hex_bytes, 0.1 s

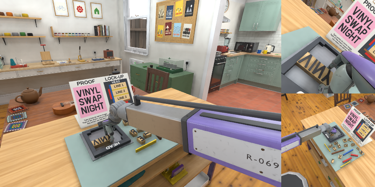R -165 517 632, 2 100 -7, -59 7 80, 22, tips 15 16 122, 15 73 123, 7 33 73, -8 29 66, -17 31 58. Base. Camera 550, 0 38 92, 100 -1 0

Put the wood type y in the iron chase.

7F77FD7D2800800800BD080C83D8008017D280080280081F7F68008187F87FF812800800800
